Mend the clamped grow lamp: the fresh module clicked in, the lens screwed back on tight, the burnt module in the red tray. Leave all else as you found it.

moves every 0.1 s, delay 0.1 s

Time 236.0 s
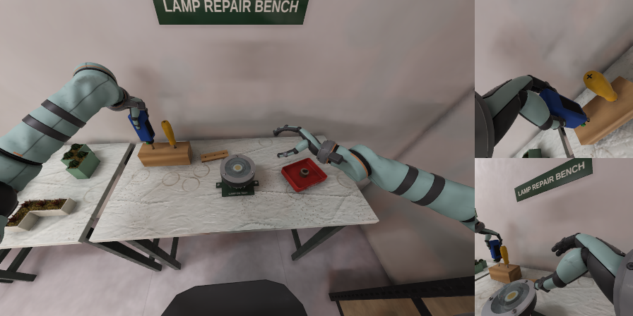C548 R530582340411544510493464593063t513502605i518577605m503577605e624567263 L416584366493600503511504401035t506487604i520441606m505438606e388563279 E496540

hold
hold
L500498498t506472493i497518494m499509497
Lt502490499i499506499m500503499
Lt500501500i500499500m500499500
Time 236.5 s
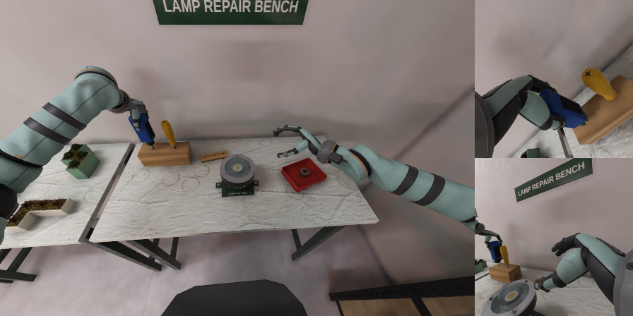C548 R530582340411544510493464593063t513502605i518577605m503577605e624567263 L416585366493600504511504401036t505487604i519440606m505438606e387563279 E496540

L500498499t500501500i501499500m500499500
Lt500501500i501498500m500498500
Lt500501500i501498500m500498500
Lt502504500i500493500m500495500
Lt505507500i499490500m499490500
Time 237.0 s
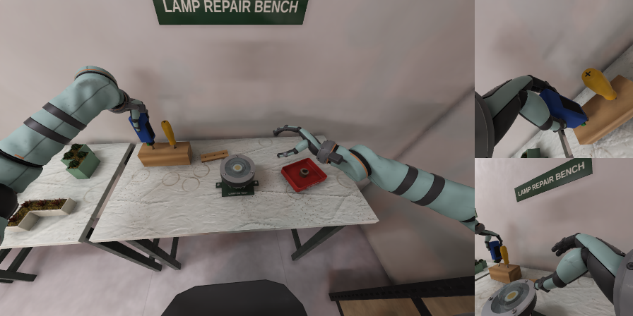C548 R530582340411544510493464593063t513502605i518577605m503577605e624567264 L416585366493600504511504401041t505490604i520438606m505436606e387563279 E496540

Lt506510500i498486499m499486499
Li498489499
Lt503504500m499495499
Li499497500
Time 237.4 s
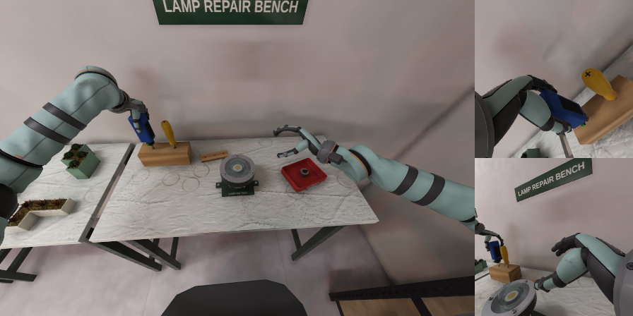C548 R530582340411544510493464593063t513502605i518577605m503577605e624567264 L416585366493600504511504401063t511499604i519424606m504423605e387563279 E496540

L500497499
L500491499
L500483499
L500471498
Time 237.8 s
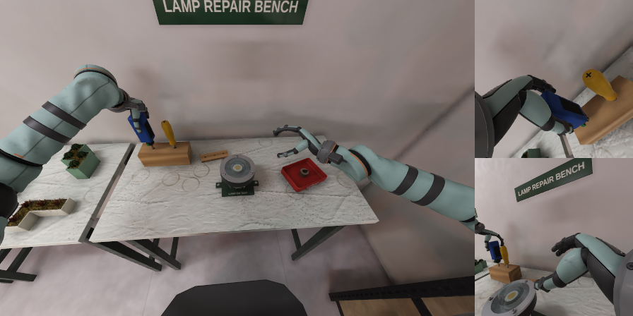C548 R530582340411544510493464593063t513502605i518577605m503577605e624567264 L416582367493600504511504401066t512500604i518421605m503422605e388561279 E496540

L500461497t501502500i500498500m500497500
L500459490t501508500i500492500m500492501
L501465481t501510499i500490499m500489500
L502478470
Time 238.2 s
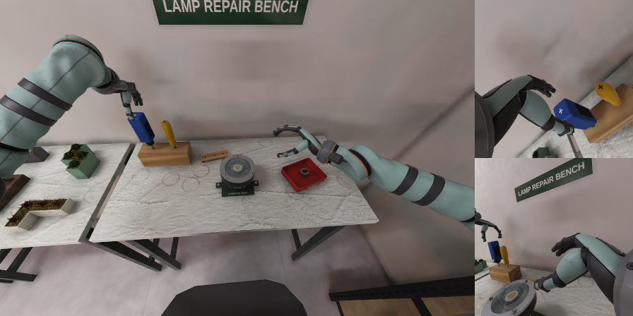C548 R530582340411544510493464593063t513502605i518577605m503577605e624567263 L416569365493600504511505401072t513503604i518418606m503419605e387555280 E496540

L503491462
L502497467
L500499479t500501500
L500500490
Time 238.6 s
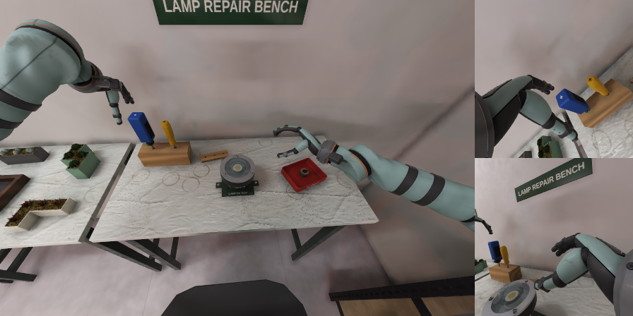C548 R530582340411544510493464593063t513502605i518577605m503577605e624567264 L418563352493600505511505401081t513510603i518412605m503411605e380551274 E496540

hold
hold
hold
L500498498
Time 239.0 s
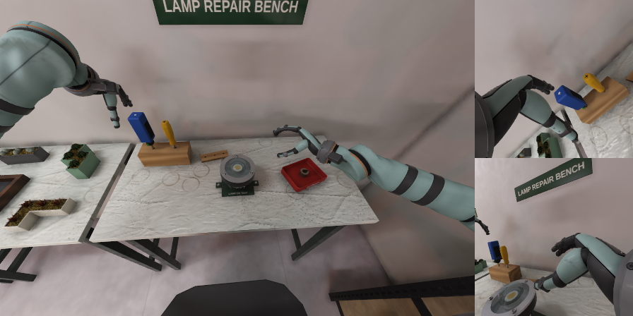C548 R530582340411544510493464593063t513502605i518577605m503577605e624567264 L417563349493600504511504401081t513511603i518412605m503410605e379551272 E496540

hold
hold
hold
hold
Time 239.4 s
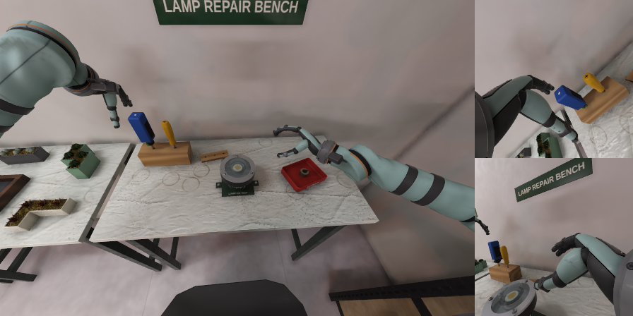C548 R530582340411544510493464593063t513502605i518577605m503577605e624567264 L418563349493600504511504401081t513511603i518412605m503410605e379550272 E496540

hold
hold
hold
hold
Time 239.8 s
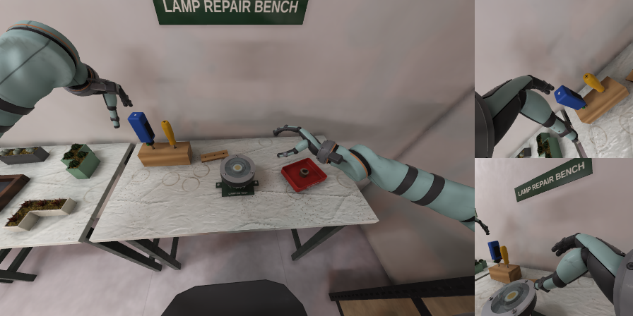C548 R530582340411544510493464593063t513502605i518577605m503577605e624567264 L418563349493600504511504401081t513511603i518412605m503410605e379550272 E496540

hold
hold
hold
hold
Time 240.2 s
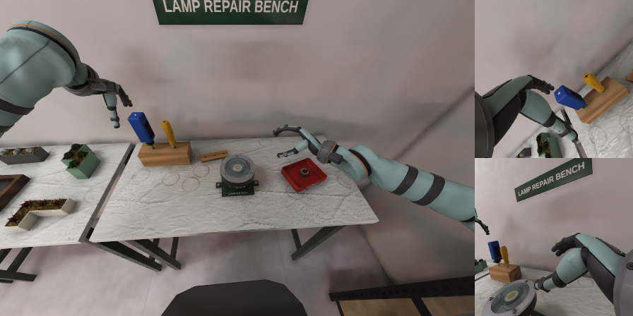C548 R530582340411544510493464593063t513502605i518577605m503577605e624567264 L418563349493600504511504401081t513511603i518412605m503410605e379550272 E496540

done
